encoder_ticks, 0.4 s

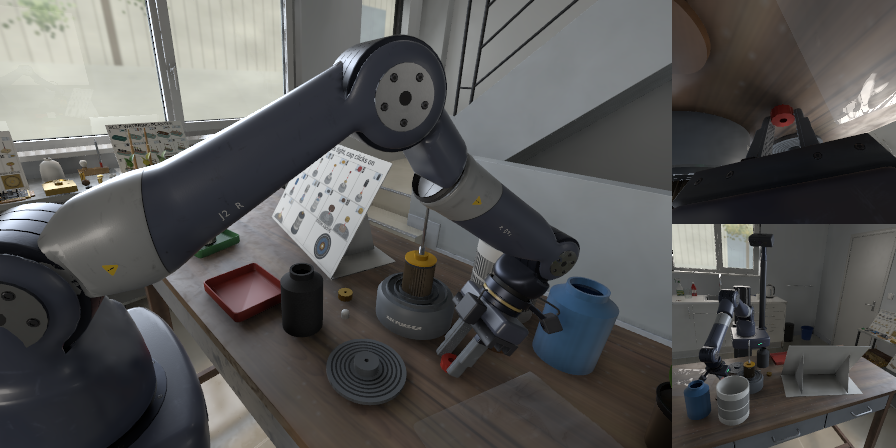R joints 23 69 53 4 86 8, 520 -180 22, -41 25 -88, -53 -85 1, 31. Torso joints 570. Base. Camera 104 -372 438, 59 70 -40, 77 -64 3
2311,2832,2655,2092,3026,2139,31,570,0,0,2048

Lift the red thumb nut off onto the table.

2311,2838,2655,2092,3017,2138,0,570,0,0,2048
